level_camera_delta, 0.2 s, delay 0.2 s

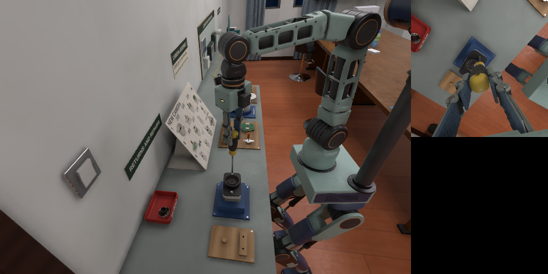R 60 429 552, 1 100 0, 72 0 69, 31. Base. Camera 731, -4 61 79, 100 7 0

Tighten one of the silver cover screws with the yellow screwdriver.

R501507500500478500469 B500500500
